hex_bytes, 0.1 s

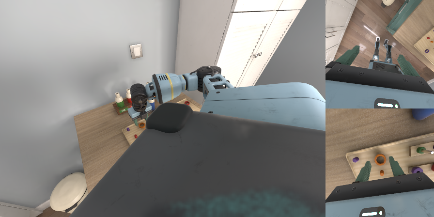R -125 487 435, -10 99 14, 81 0 59, 52. L -318 146 -53, 0 100 0, 50 0 87, 110. Base. Head -60 42. Camera 1420, 0 67 74, 100 0 0

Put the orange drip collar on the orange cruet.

7F47FF83F80080080086C800800800800800800000800800800800800
